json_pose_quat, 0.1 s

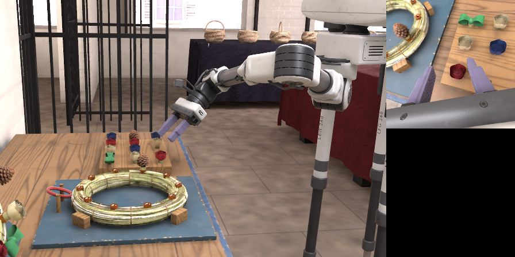R 726 -127 114, 74 12 -66, 17 -98 2, 52. Base. Camera 1174 1117 482, -38 -89 -26, -92 39 2
{"arm": {"position": [0.726, -0.127, 0.114], "rotation": [0.027, -0.908, -0.084, -0.410], "gripper": 0.052}, "base": [0.000, 0.000, 0.000]}

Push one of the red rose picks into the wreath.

{"arm": {"position": [0.725, -0.134, 0.097], "rotation": [0.029, -0.904, -0.074, -0.421]}}
